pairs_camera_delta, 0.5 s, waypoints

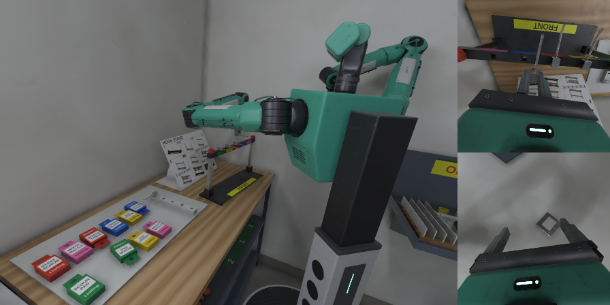R 606 -263 1140, 64 46 62, -73 62 29, 110. L 54 -115 1307, -8 95 30, -63 18 -75, 17. Base. Camera 608, 9 -95 -31

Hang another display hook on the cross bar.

R: position x=+0 y=+0 z=+0 | L: position x=+30 y=+6 z=+14 rotation rx=+0.7 ry=-5.3 rz=-1.7 grip=-17 | base forward=+0 left=+0 turn_left=+0.0
